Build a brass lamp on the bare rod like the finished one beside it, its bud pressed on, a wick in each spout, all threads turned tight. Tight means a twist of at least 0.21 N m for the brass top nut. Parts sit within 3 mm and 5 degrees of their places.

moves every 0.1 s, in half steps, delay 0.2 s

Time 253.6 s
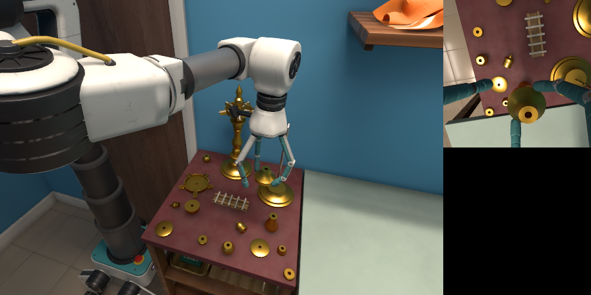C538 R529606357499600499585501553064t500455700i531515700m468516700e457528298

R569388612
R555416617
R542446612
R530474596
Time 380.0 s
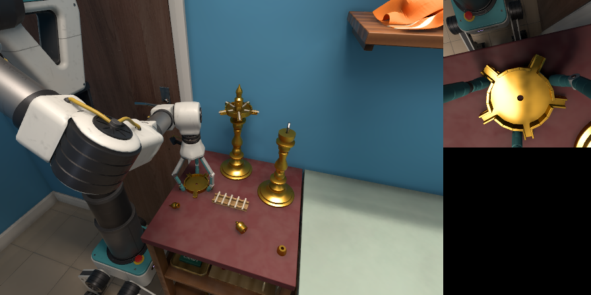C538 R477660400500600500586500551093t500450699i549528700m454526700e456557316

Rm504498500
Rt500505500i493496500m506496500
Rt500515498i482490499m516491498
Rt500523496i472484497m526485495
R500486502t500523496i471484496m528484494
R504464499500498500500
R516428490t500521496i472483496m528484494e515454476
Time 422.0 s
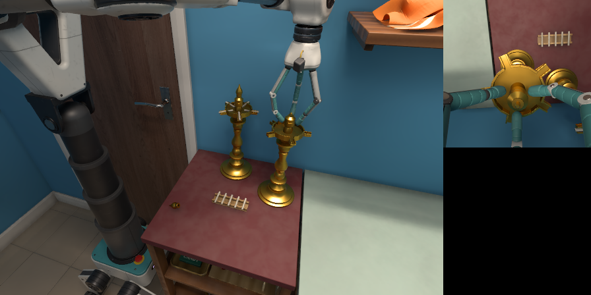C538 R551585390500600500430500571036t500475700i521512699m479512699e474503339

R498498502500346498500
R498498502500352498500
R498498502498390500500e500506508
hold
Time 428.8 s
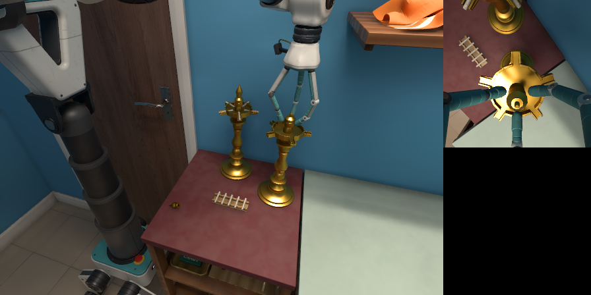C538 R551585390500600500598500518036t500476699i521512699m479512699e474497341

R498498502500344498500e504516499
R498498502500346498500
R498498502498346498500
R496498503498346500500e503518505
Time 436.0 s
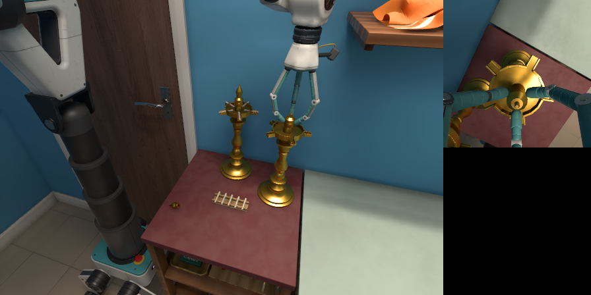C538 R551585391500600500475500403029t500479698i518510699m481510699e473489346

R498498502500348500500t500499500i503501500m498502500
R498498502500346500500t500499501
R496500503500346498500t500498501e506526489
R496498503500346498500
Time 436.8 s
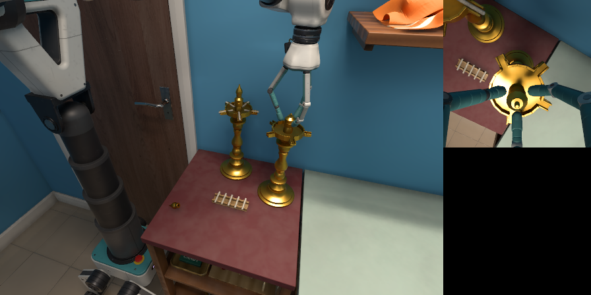C538 R551585390500600500598500478036t500476699i521512699m479512699e473496341

R498498502500344500500e500516498
R498498502500346500500
R498498502500346498500
R496498503498346500500e500518500
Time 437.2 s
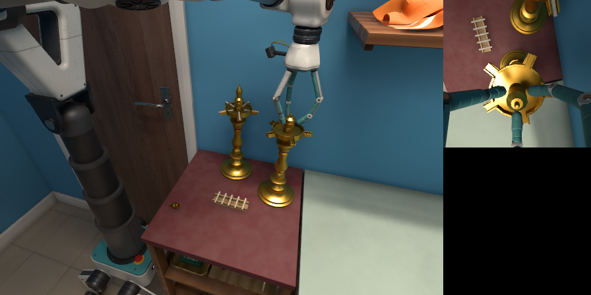C538 R551586390500600500582500557036t500476699i521512699m478512699e474499340

R496498503498344500500
R498498502498346500500e501514506
R498498502500346500500
R498498502500346500500
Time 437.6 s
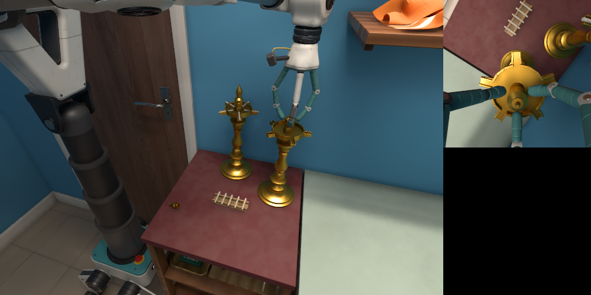C538 R551585390500600500514500599036t500476699i521512699m478512699e474501340

R496498501500344500500e500514498
R498498502500344498500
R498498502500344498500e500506500
R497498505500346500500
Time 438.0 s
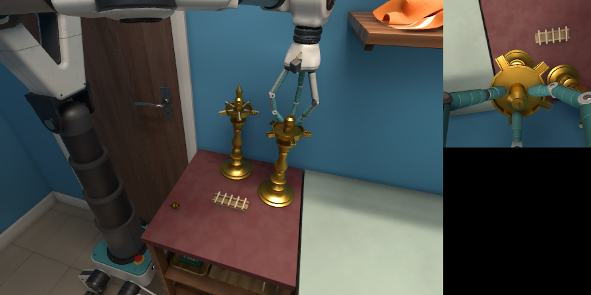C538 R551586390500600500436500577036t500476699i521512699m478512699e474504339

R496498503498346500500
R497498505498346500500e502514508
R498498502500352500500
R498498502500390500500
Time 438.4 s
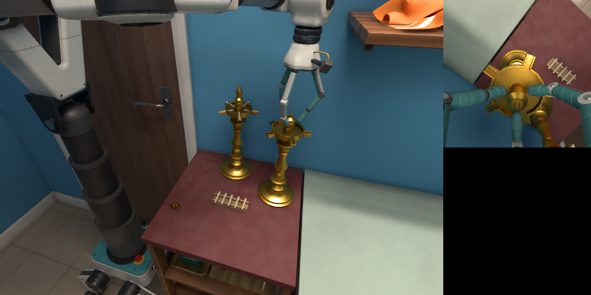C538 R551585390500600500400500505036t500476699i521512699m478512699e474505339

hold
hold
hold
hold
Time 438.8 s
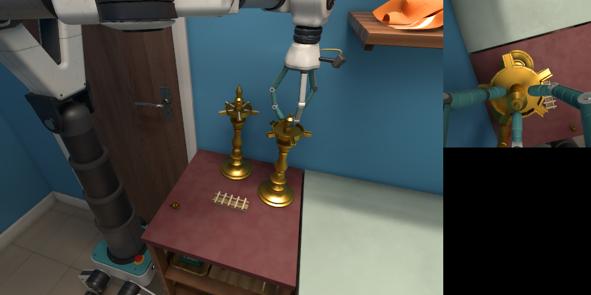C538 R551585390500600500413500451036t500476699i521512699m478512699e474506339

hold
Rt500502500i498499500m502499500
Rt500508500i493496500m507496500
R497498505t500512500i490495500m510494500
Rt500502500i497499500m502499500
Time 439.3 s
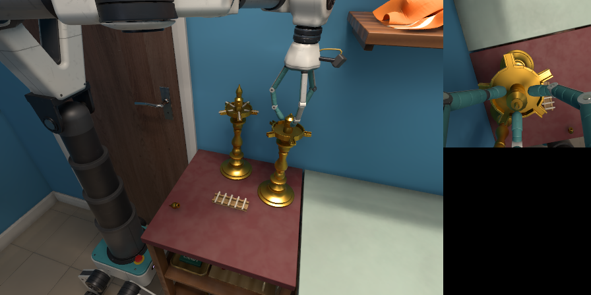C538 R551585390500600500414500449034t500477699i521511699m479512699e474506339

Rt500505498i493496497m508496497
Rt500509496i487492494m514492494
Rt500512496i485491494m515491494
Rt500509497i489494496m511493496
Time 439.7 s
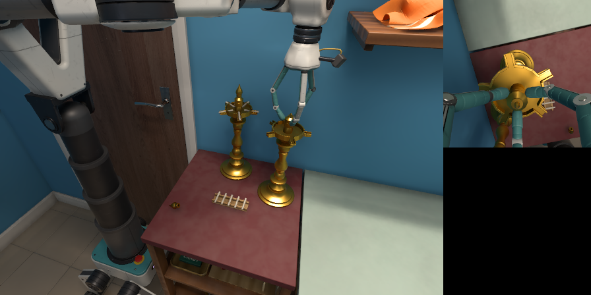C538 R551585390500600500414500450026t500481699i517509699m483510699e474506339

R496496503500506500500t500508497
R496496503500544500500e499492504
R496496503500590500500m511492496
R498496502500628498500
R498496502500646498500e501492506
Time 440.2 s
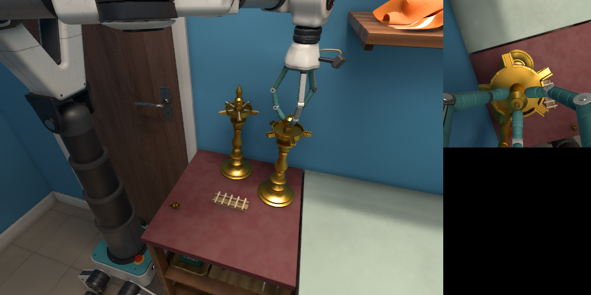C538 R550586390500600500409500459025t500481699i517509699m484510699e474506339

R498496502500652500500
R498496502500654500500e500492508
R498498502500654500500
R498496502500654500500e500490508
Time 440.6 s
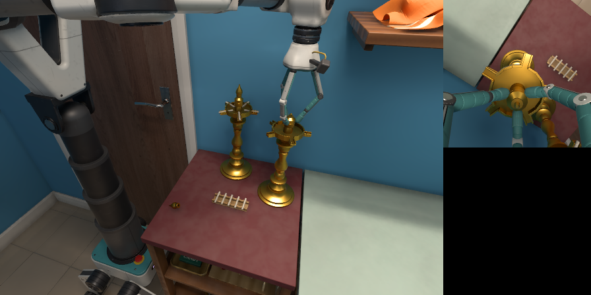C538 R551586390500600500405500533025t500481699i517509699m484510699e474505339

R498496502500654500500
R498496502500656500500e500490508
R498498502500656500500i488495496m510491496
R498498502500656500500e500488510
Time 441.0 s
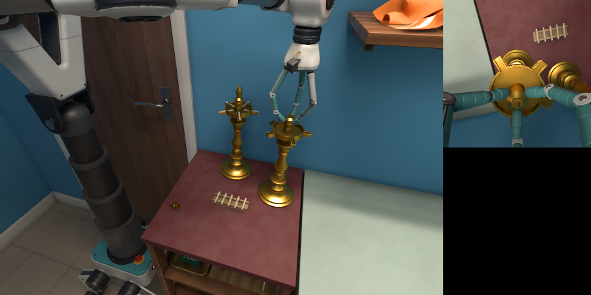C538 R551586390500600500460500591025t500481699i517509699m484510699e474503339

R498498502500654500500t500509497i486494495m510490495
R498496502500654500500t500508498i487495496m510491496
R498496502500654500500e500488510
R498496502500656500500i488495496m510492496
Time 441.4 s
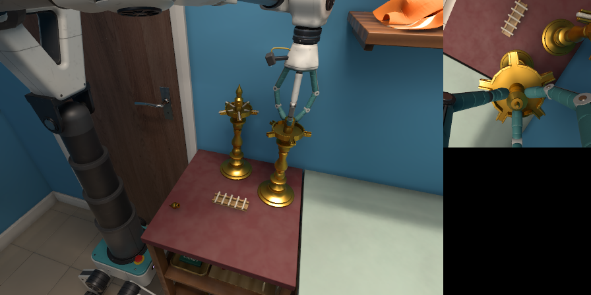C538 R551586391500600500540500592025t500481699i517509699m483509699e474501340

R498496502500656500500e499480515
R498498502500656500500
R498496502500654500500
R496498503500654500500e499486513
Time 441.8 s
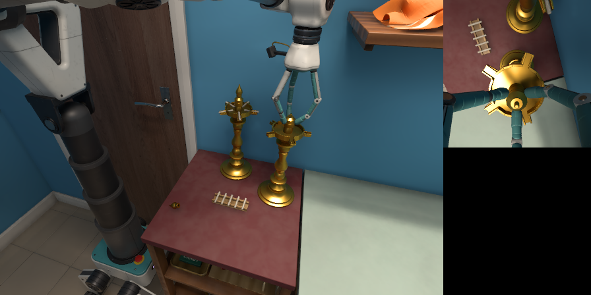C538 R551586391500600500595500532025t500481699i517509699m483509699e474499340

R496498503500654500500
R496496503500656500500e499482516
R496496503500656500500
R496498503500656500500e497482517
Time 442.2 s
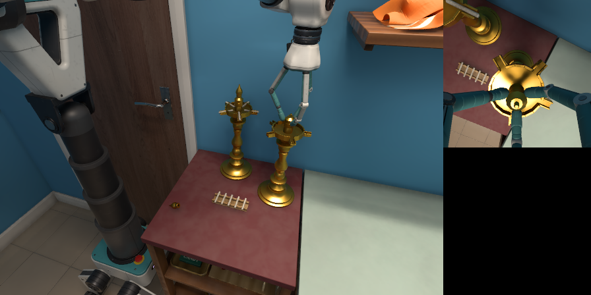C538 R551586391500600500588500452025t500481699i516509699m483509699e474496342

R496498503500654500500
R496496503500654500500e499480523
R496498503500654500500t500510497i488494495m512491495
R498496502500648500500
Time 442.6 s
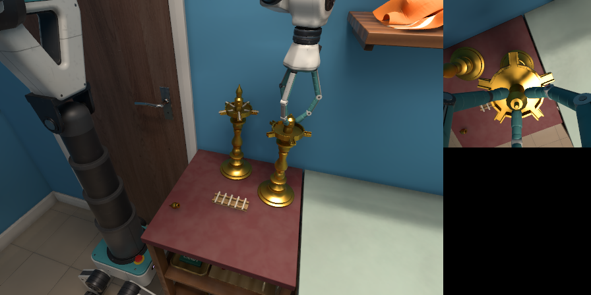C538 R551586390500600500524500403025t500481699i516509699m483509699e473493344

R496496503500610500500
hold
hold
hold
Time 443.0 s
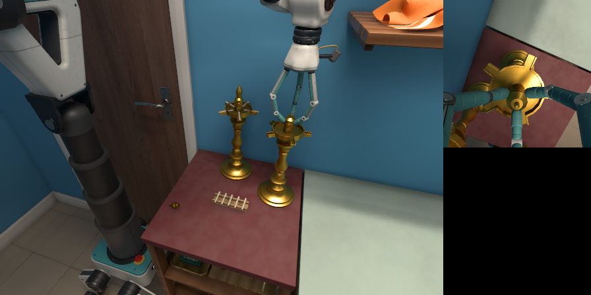C538 R551586390500600500454500411025t500481699i516509698m483509699e473490346

hold
hold
R498496502500492500500t500507498i490495497m509493497
R498496502500478500500t500502499i497498499m503498499e502504510
R498496502500448498500t500499500i501500500m499500500
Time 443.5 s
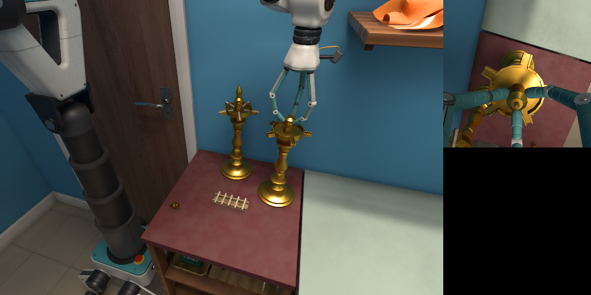C538 R551586390500600500448500414025t500481699i516509698m483509699e473489346

R497496505498416498500t500499500i501500500m499501500
R496498503498384498500t500498500i502501500m499501500
R496500503498364500500t500497500i502501500m499502500e504528489
R498500502500354500500t500498500
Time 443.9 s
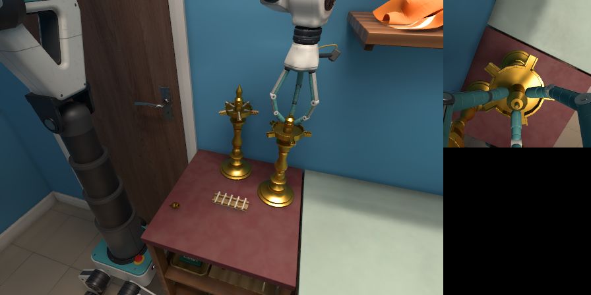C538 R551586391500600500468500405028t500480699i518510699m481509699e473489346

R498498502500348500500t500498500i502501500m498501500
R498498502500346500500m499501500e504526491
R496498501498346500500i502501500m499501500
R498498502500346500500t500499501i501501501
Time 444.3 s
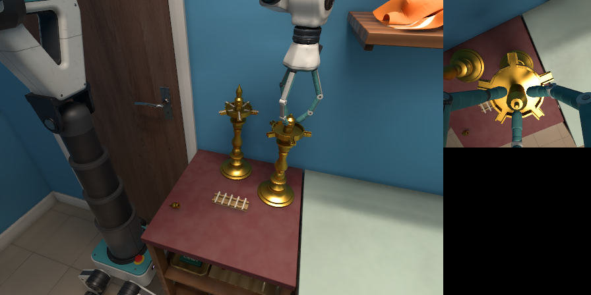C538 R551586391501600500541500409033t500477699i520511699m480511699e473493343

R496498503500346500500e505524497
R498500502500344500500
R498498502500344500500
R498498502498344500500e500520500
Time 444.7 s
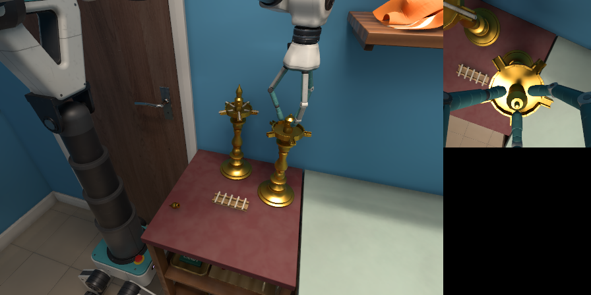C538 R550586391500600500595500468036t500475700i521512700m479512699e474497341

R496498503498346500500
R498498502500346498500
R496498503500346500500e502514502
R498498502500346500500
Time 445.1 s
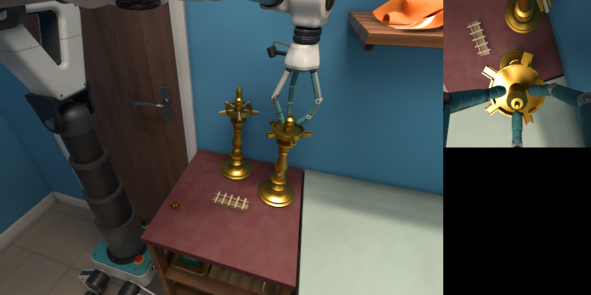C538 R551586390500600500587500548036t500475700i521512700m479512699e474499340

R498498502498346500500
R497498505498346500500e501516504
R498498502500344498500
R496498503500344500500
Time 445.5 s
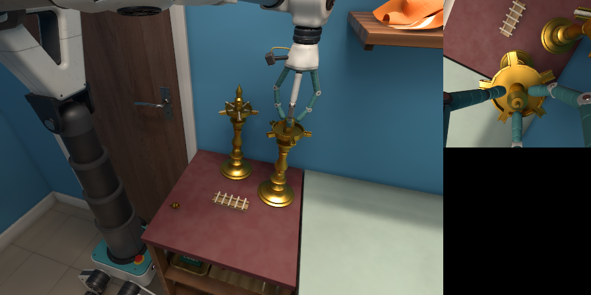C538 R551586390500600500524500597036t500475700i521512700m479512699e474501340

R498500500500344500500e500512502
R498498502500346500500
R499498504500346498500
R497496505500346498500e502512502
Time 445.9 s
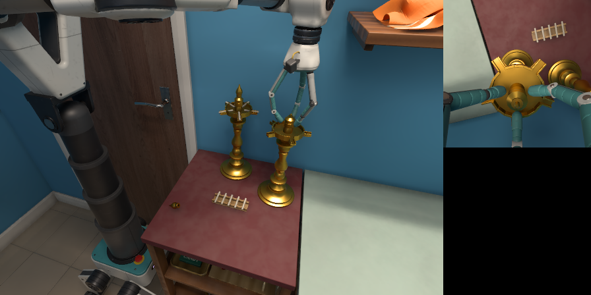C538 R550586390500600500444500583036t500475700i521512700m479512699e474504339

R496498503500346498500
R496498503498344500500e499510504
R496498503498352500500
R498498502498390500500
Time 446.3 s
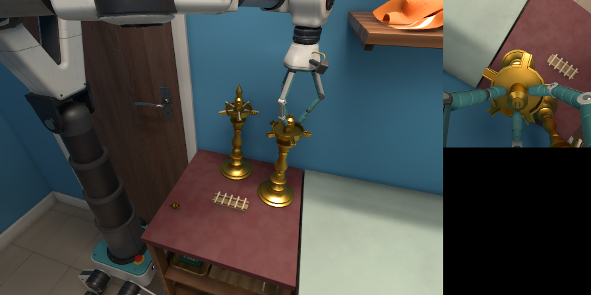C538 R551586391500600500401500516036t500475700i521512700m479512699e474505338

R498498502500436500500
hold
hold
hold
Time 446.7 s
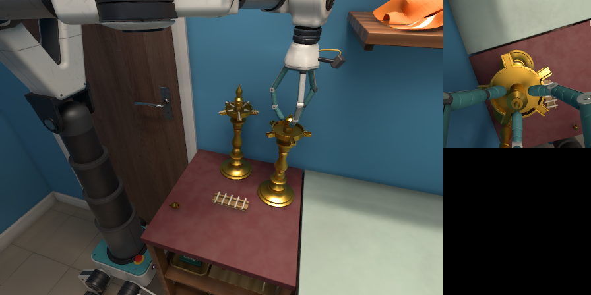C538 R551586390500600500412500453036t500475700i521512700m479512699e474506339

hold
Rt500503500i497498500m502499500
Rt500509500i492496500m507496500
Rt500512500i490494500m510494500
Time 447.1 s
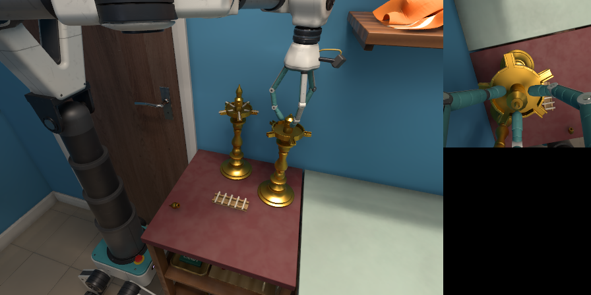C538 R551586390500600500414500449036t500475700i521512700m479512699e474507338

Rt500504499i495497499m504498499
Rt500511495i486492493m513492494
Rt500519492i475486488m524486489
Rt500523491i471484486m528484487
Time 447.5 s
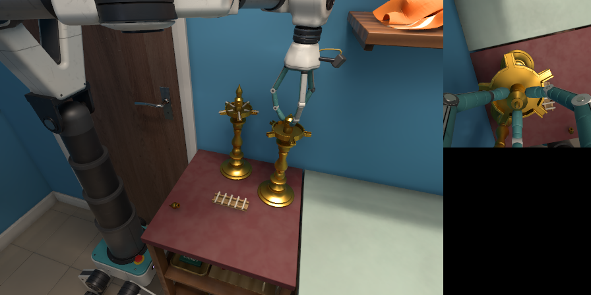C538 R551586390500600500414500449026t500481700i517510700m483510700e474506338

Ri472484488
R497496505500508500500
R496496503500544500500t500521492e502496508
R496496503500586500500
R496496503500622498500e501488506
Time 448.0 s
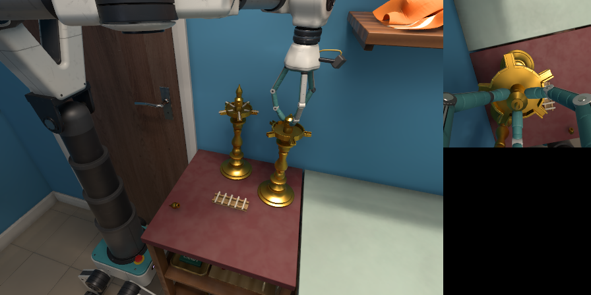C538 R551586390500600500413500450024t500482699i516509699m484510699e474507338

R496496503500638498500
R496496503500646500500
R496496503500648500500i471485487m526482488e499496506
R497496505500648500500
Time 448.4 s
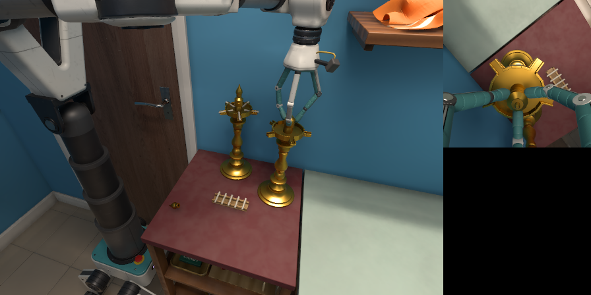C538 R551586390500600500400500500024t500482698i516508699m484510699e474505338

R497496505500640500500e500492508
R499496504500604500500
R499496504500562500500
hold
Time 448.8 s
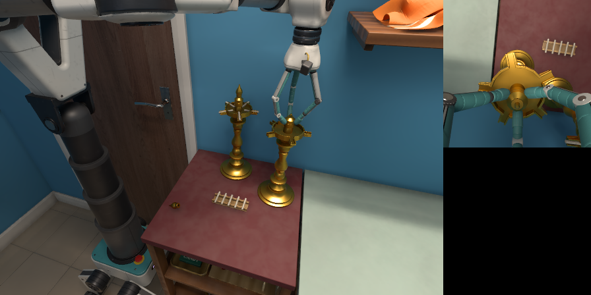C538 R550586390500600500429500571024t500482698i516508699m484510699e474504339

hold
Ri471486487
hold
R499496504500504498500
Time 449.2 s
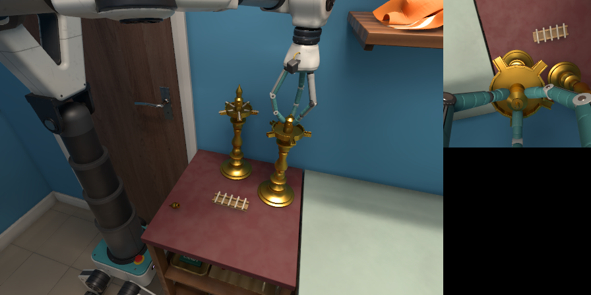C538 R550586390500600500451500587024t500482698i516508699m484510699e474504339

R499496504500520498500
R499496504500538500500
R499496504500552500500e499498506
R499496504500560500500
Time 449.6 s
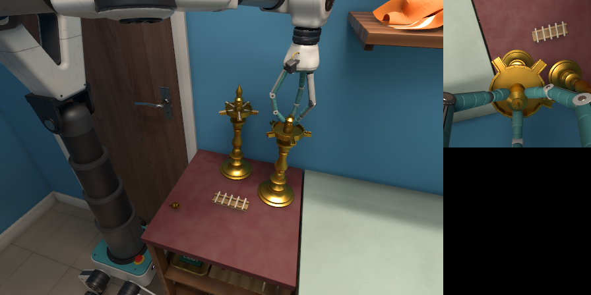C538 R550586390500600500455500589024t500482698i516508699m484510699e474504339

R499496504500564500500t500521493i470487487m526481488
R499496504500564500500
R498496502500566500500e499494504
R498496502500566498500
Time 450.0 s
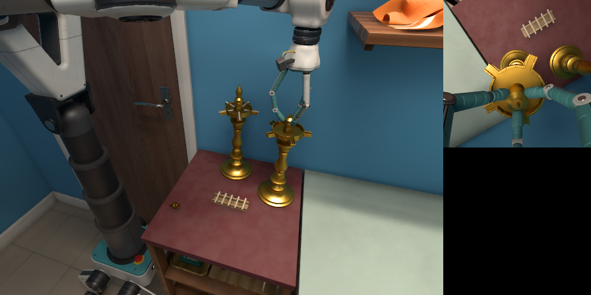C538 R550586390500600500485500599024t500482698i516508699m484510699e474503339

R498496502500566498500
R498496502500566500500
R498496502500564500500
R499496504500564500500e502496510
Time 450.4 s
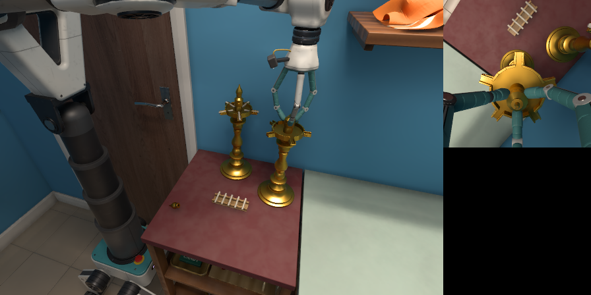C538 R550586390500600500520500598024t500482698i516508699m484510699e474502339

R498496502500564500500
R498496502500566500500
R498496502500566500500
R498496502500566500500e499494506
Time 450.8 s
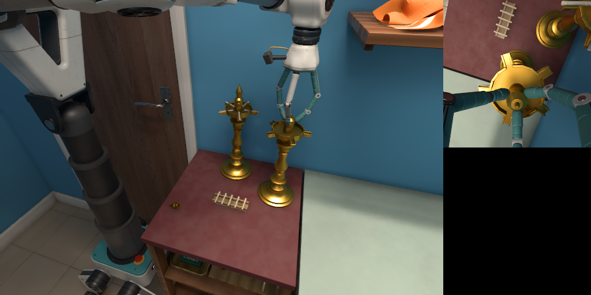C538 R550586391500600500552500586024t500482699i516508699m484510699e474501340

R498496502500566500500
R498496502500566500500i469489487m525480488
R498496502500566500500
R498496502500564500500
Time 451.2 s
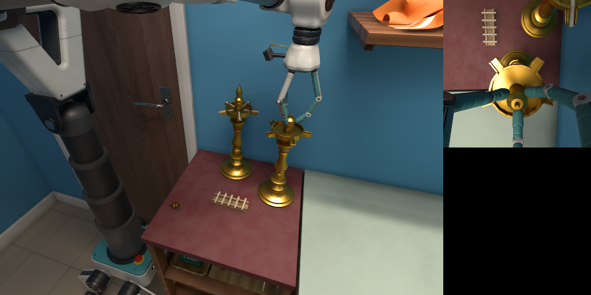C538 R550586390500600500578500563024t500482699i517508699m485510699e474500340

R498496502500552500500e500492508
R498496502500540500500
R498496502500530500500i468490487m524479488
R498496502498526500500
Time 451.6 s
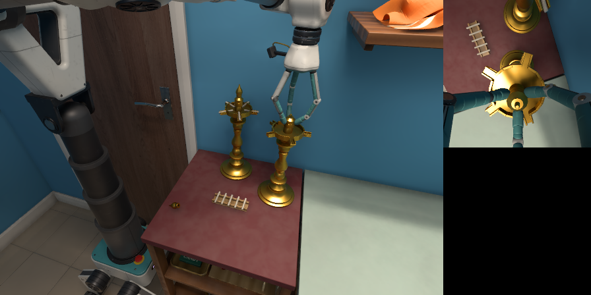C538 R550586390500600500594500535024t500482698i517508699m485510699e474500340

R498496502498524500500
R498496502500522500500t500520493i468491487m523478487
R498496502500522498500
R498496502500522498500
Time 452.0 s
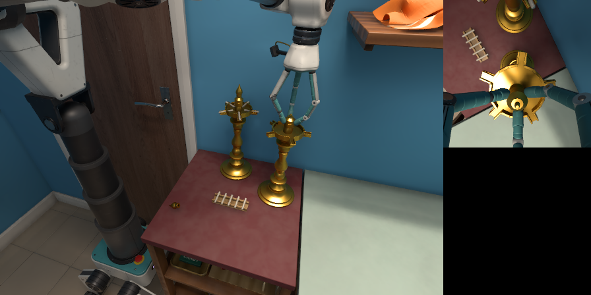C538 R550586391500600500598500522024t500482699i517508699m485510698e474498341

R498496502500524500500
R498496502500524500500
R496498503500500500500
Ri467492487m522477488
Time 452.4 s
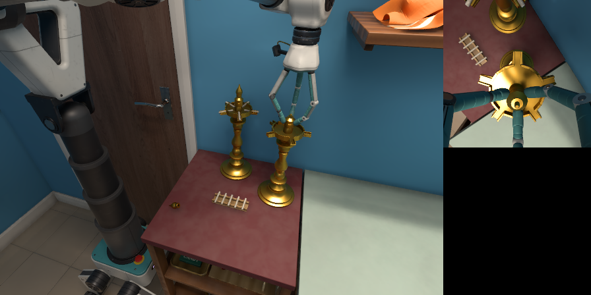C538 R551586390500600500599500511024t500482699i516508699m485510698e474498341

hold
hold
hold
R498498502500506500500
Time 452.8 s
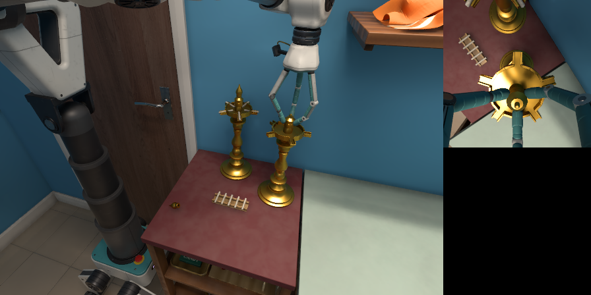C538 R550586391500600500599500513024t500482698i516509699m484510698e474498340

R498498502500512500500i469489487
R498498502500518500500
R498498502500520500500
R498498502500520500500
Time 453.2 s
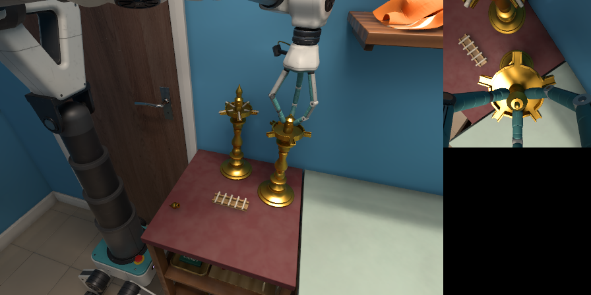C538 R551586391500600500600500510024t500482698i515509699m485510698e474499340

R496498503500520500500
R496498503498518500500
R496498503498514500500
R498498502500510500500m522476488
